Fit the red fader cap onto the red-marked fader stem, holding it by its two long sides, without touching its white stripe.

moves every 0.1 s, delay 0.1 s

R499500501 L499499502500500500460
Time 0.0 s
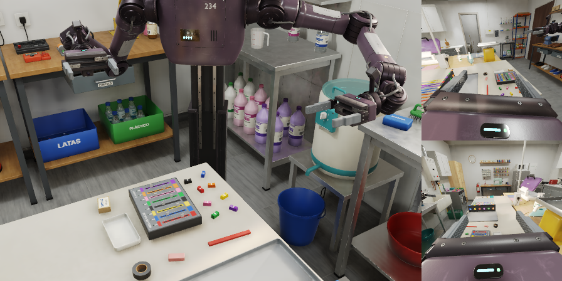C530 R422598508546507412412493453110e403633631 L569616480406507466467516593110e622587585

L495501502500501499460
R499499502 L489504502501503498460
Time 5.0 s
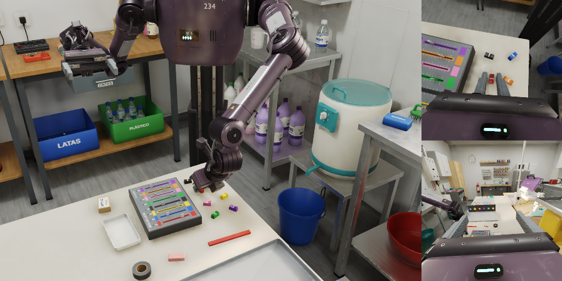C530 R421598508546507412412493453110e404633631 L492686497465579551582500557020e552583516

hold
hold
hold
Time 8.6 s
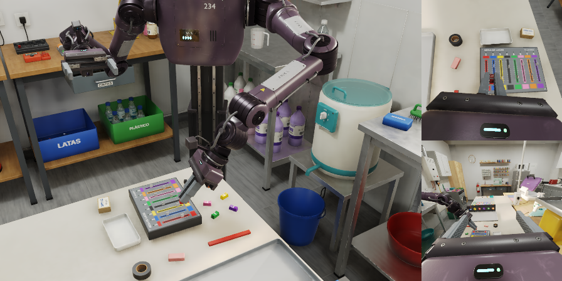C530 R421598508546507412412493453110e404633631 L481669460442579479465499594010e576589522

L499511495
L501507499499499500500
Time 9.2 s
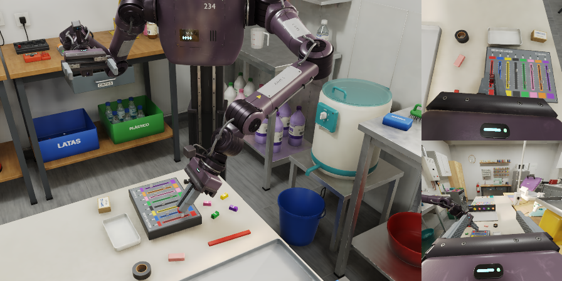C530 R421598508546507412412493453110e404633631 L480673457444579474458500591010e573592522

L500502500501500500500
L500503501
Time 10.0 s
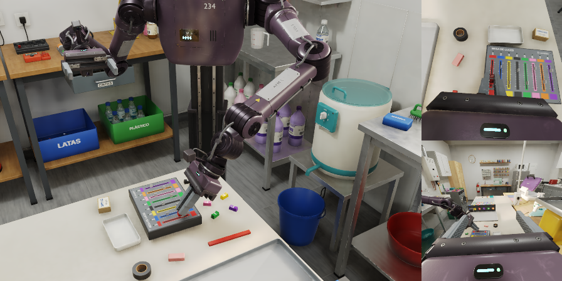C530 R421598508546507412412493453110e404633631 L480676457444579475458499591010e572593522

L501501501
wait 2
L502504501
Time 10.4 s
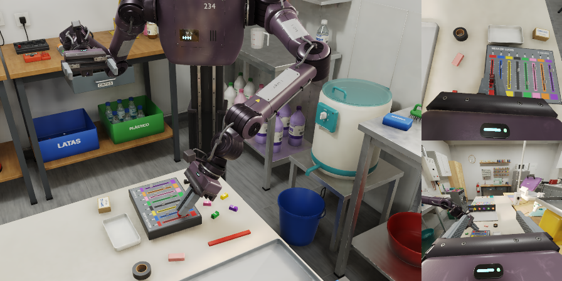C530 R421598508546507412412493453110e403633631 L480676457444579475458499591010e572594522

L502507501
L502510501
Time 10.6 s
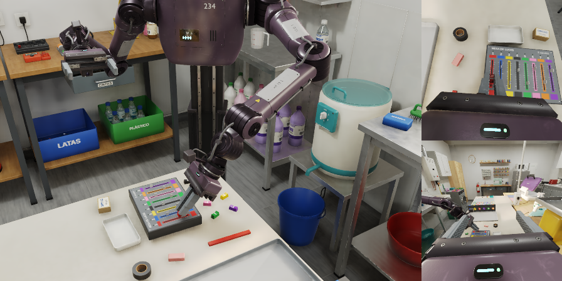C530 R421598508546507412412493453110e403633631 L480676457444579474458499591010e572594522

L503512502
hold
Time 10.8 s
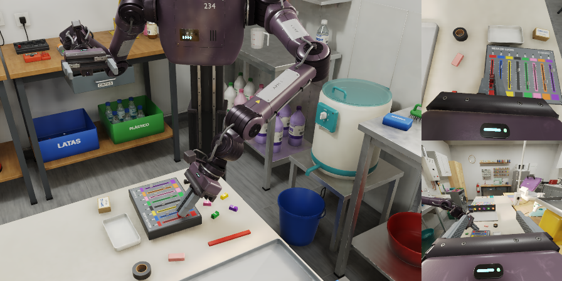C530 R421598508546507412412493453110e403633631 L480676457443578474458499591010e572594522

hold
hold
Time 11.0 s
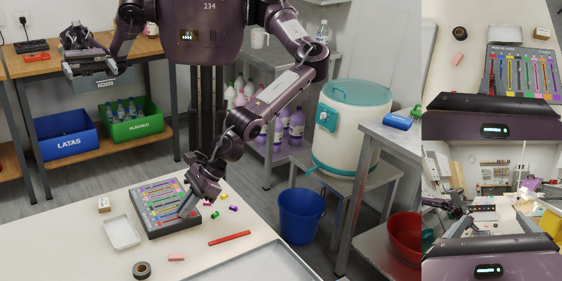C530 R421598508546507412412493453110e403633631 L480677457443578474458499591010e572595522

L502504501
L502502501
L502500501
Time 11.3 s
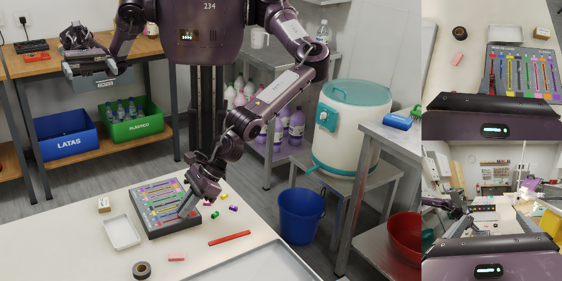C530 R421598508546507412412493453110e403633631 L480677457443578474458499591010e571595522

L502499501
hold
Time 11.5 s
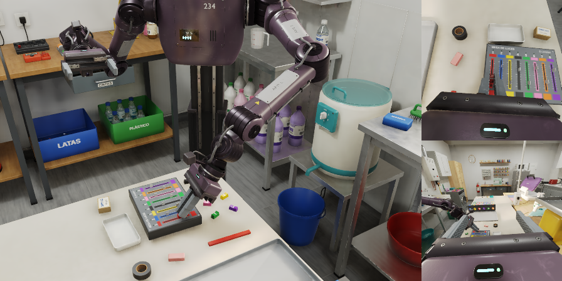C530 R421598508546507412412493453110e403633631 L480677457444579475458499591010e571594522

L501498501
hold
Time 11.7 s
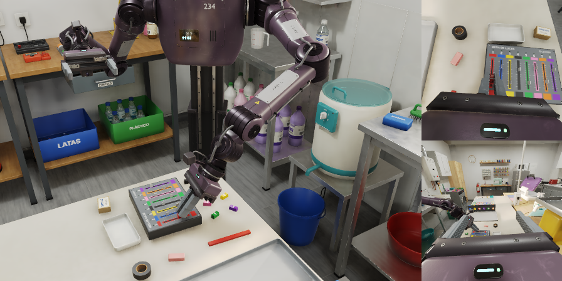C530 R421598508546507412412493453110e403633631 L480677457444579475458499591010e571594522

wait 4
L500497501
hold
hold
L501497501499500500510
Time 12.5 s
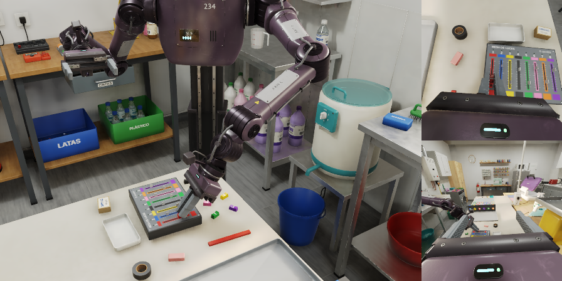C530 R421598508546507412412493453110e404633631 L480677457444579475458499591010e571594522

L501498501499500500508
L501498501500500501500
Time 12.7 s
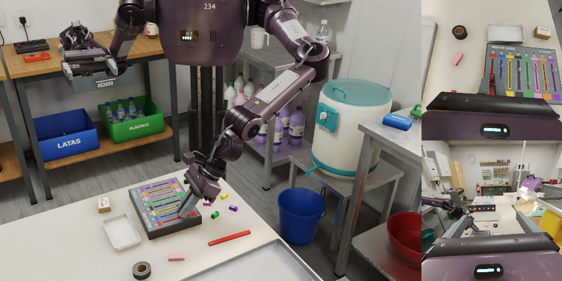C530 R421598508546507412412493453110e404633631 L480677457445579474458500591010e571594522

L501496501
L503488502
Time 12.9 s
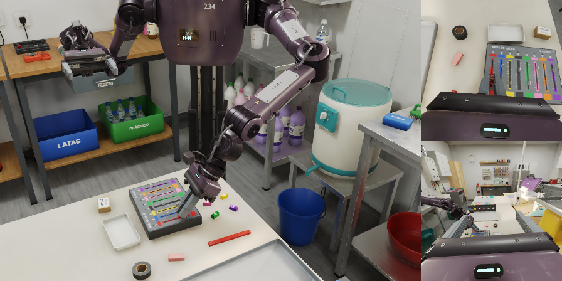C530 R421598508546507412412493453110e404633631 L480677457444579474458499591012e571594522

L505480503
L510472505
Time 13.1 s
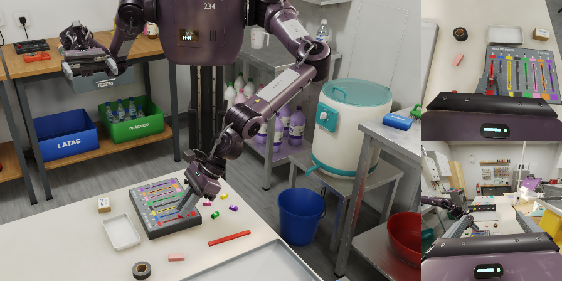C530 R421598508546507412412493453110e404633631 L480675457444579474458499591018e572593522

L516469508
L519472509
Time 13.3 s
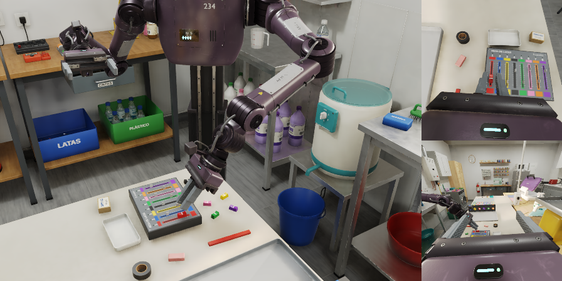C530 R421598508546507412412493453110e404633631 L482669458444579474458499591018e576590522

L518479509
L511489506
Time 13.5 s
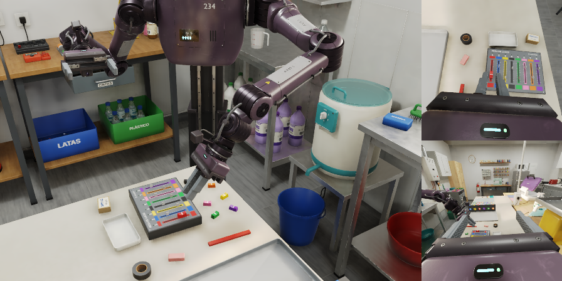C530 R421598508546507412412493453110e404633631 L486662459444579474458500591018e581587524

L504496502
hold
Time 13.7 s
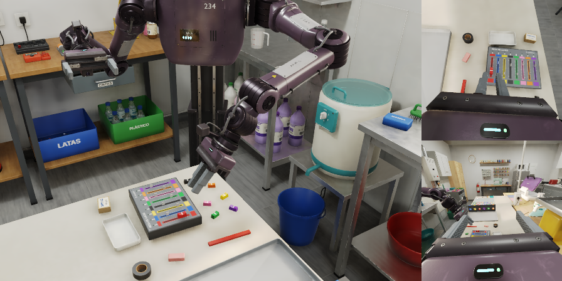C530 R422598508546507412412493453110e404633631 L489660461444579474457499591018e584586525

hold
hold
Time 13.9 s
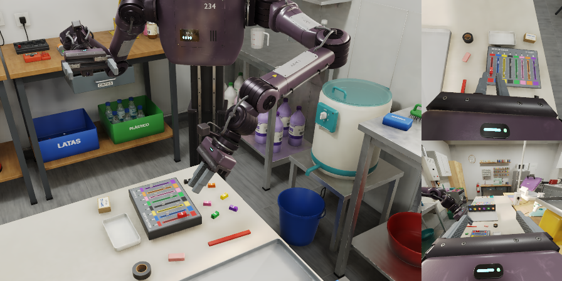C530 R421598508546507412412493453110e403633631 L489660461444579474458499591018e584586525

L501499502
hold
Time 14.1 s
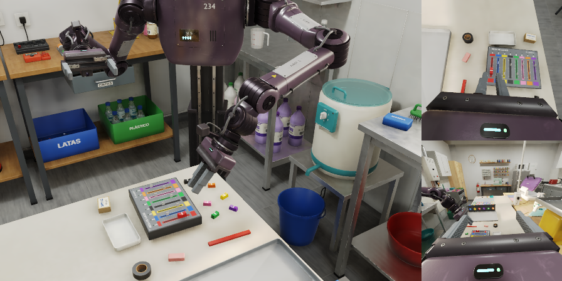C530 R421598508546507412412493453110e403633631 L489660461444579475458499591018e584586525

hold
hold
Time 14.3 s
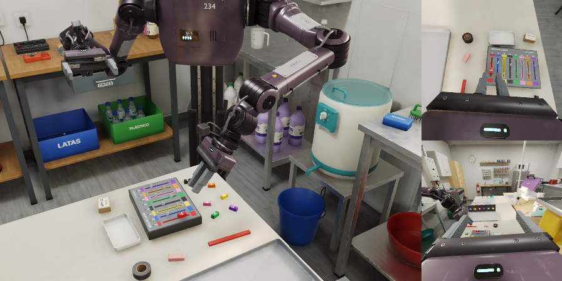C530 R421598508546507412412493453110e404633631 L489660461444579474458499591018e584586525

hold
hold
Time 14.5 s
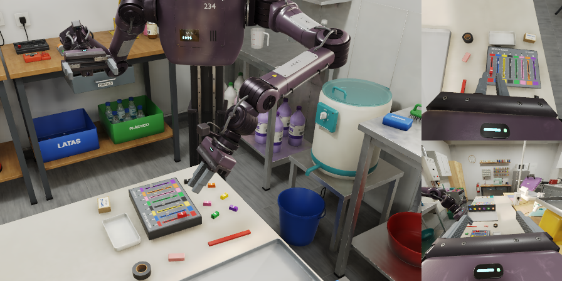C530 R421598508546507412412493453110e404633631 L489660461444579474458499591018e584586525

hold
hold
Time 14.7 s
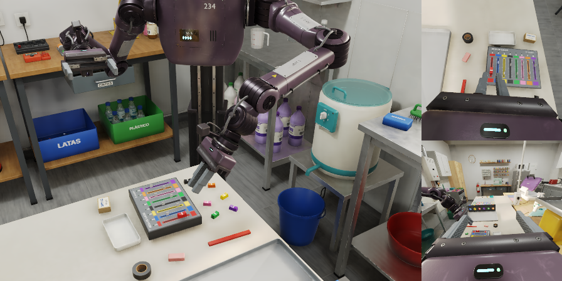C530 R421598508546507412412493453110e404633631 L489660461444579475458499591018e584586525

hold
hold
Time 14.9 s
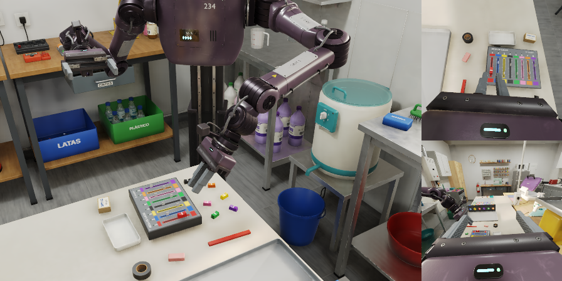C530 R421598508546507412412493453110e404633631 L489660461444579475458499591018e584586525

done
